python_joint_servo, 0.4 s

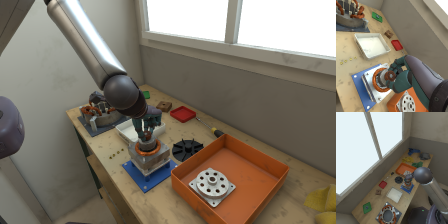R joints 9 50 -43 107 -93 -65 45, 461 -202 979, 0 0 -100, 83 55 0, 26, tips 15 26 124, 24 67 125, 6 67 125, -10 42 56, -22 42 51. Torso joints 798. Base. Camera 221 -652 1360, 51 69 -51, 78 -62 -5
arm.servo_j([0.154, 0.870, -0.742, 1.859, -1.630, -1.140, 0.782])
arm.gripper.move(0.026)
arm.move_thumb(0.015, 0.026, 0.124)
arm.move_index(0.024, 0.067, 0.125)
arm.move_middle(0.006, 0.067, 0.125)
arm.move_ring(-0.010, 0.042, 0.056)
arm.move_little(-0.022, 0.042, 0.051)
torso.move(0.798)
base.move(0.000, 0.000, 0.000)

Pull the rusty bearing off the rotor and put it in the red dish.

arm.servo_j([0.181, 0.866, -0.727, 1.865, -1.609, -1.161, 0.755])
arm.gripper.move(0.012)
arm.move_thumb(0.018, 0.055, 0.113)
arm.move_index(0.022, 0.053, 0.120)
arm.move_middle(0.005, 0.052, 0.119)
arm.move_ring(-0.011, 0.043, 0.055)
arm.move_little(-0.021, 0.042, 0.050)
